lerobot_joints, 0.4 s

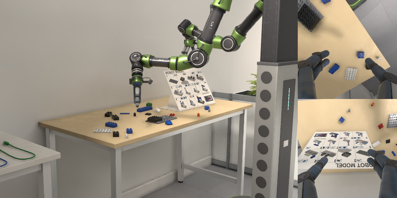R joints -15 33 82 -44 -111 -100, 649 -148 1125, 4 0 -100, -14 99 -1, 97, tips 0 -58 145, 12 57 146, -12 57 146. L joints 31 13 80 -39 -104 -77, 428 511 931, 0 0 -100, -77 64 0, 88, tips 0 53 145, 12 -52 146, -12 -52 146. Torso joints 791. Base. Camera -1123 1818 1310, 73 -66 -17, -67 -74 0
{"right_j1.pos": -14.6, "right_j2.pos": 33.2, "right_j3.pos": 81.7, "right_j4.pos": -43.9, "right_j5.pos": -110.8, "right_j6.pos": -100.3, "right_grip.pos": 77, "right_thumb_x.pos": 0.0, "right_thumb_y.pos": -57.7, "right_thumb_z.pos": 145.5, "right_index_x.pos": 11.5, "right_index_y.pos": 56.7, "right_index_z.pos": 146.5, "right_middle_x.pos": -11.5, "right_middle_y.pos": 56.7, "right_middle_z.pos": 146.5, "left_j1.pos": 31.5, "left_j2.pos": 13.4, "left_j3.pos": 79.5, "left_j4.pos": -38.9, "left_j5.pos": -104.1, "left_j6.pos": -77.2, "left_grip.pos": 69, "left_thumb_x.pos": 0.0, "left_thumb_y.pos": 53.0, "left_thumb_z.pos": 145.4, "left_index_x.pos": 11.5, "left_index_y.pos": -51.7, "left_index_z.pos": 146.4, "left_middle_x.pos": -11.5, "left_middle_y.pos": -51.7, "left_middle_z.pos": 146.4, "t1.pos": 790.7, "forward.pos": 0.0, "left.pos": 0.0, "turn_left.pos": 0.0}

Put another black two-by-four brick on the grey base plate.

{"right_j1.pos": -14.5, "right_j2.pos": 34.7, "right_j3.pos": 79.4, "right_j4.pos": -43.1, "right_j5.pos": -110.8, "right_j6.pos": -103.1, "right_grip.pos": 77, "right_thumb_x.pos": 0.0, "right_thumb_y.pos": -58.0, "right_thumb_z.pos": 145.4, "right_index_x.pos": 11.5, "right_index_y.pos": 56.9, "right_index_z.pos": 146.4, "right_middle_x.pos": -11.5, "right_middle_y.pos": 56.8, "right_middle_z.pos": 146.4, "left_j1.pos": 31.5, "left_j2.pos": 13.4, "left_j3.pos": 79.6, "left_j4.pos": -38.9, "left_j5.pos": -104.1, "left_j6.pos": -77.3, "left_grip.pos": 70, "left_thumb_x.pos": 0.0, "left_thumb_y.pos": 53.3, "left_thumb_z.pos": 144.9, "left_index_x.pos": 11.5, "left_index_y.pos": -51.8, "left_index_z.pos": 146.3, "left_middle_x.pos": -11.5, "left_middle_y.pos": -51.8, "left_middle_z.pos": 146.4, "t1.pos": 790.7, "forward.pos": 0.0, "left.pos": 0.0, "turn_left.pos": 0.0}
